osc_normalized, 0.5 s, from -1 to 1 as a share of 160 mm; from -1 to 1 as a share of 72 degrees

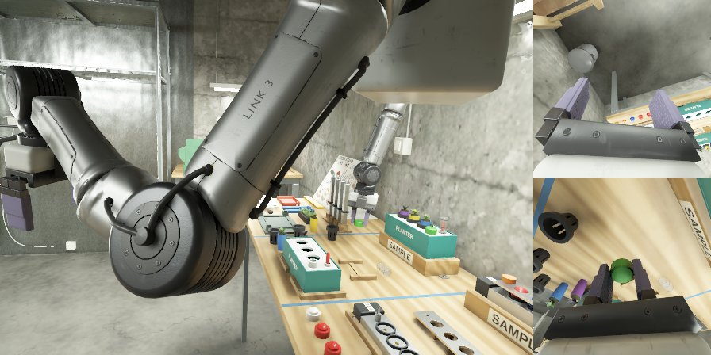R 149 -577 993, 6 0 -100, -100 -2 -6, 33. L 495 294 1194, 8 -7 -99, 10 -99 7, 94. Base. Camera -4 612 1345, 40 -90 -18, -91 -41 4

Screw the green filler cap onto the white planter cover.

[0.111, 0.768, 0.223, -0.049, -0.071, 0.502, 1.00, 0.000, 0.000, 0.000, 0.000, 0.000, 0.000, -1.00, 0.000, 0.000, 0.000]
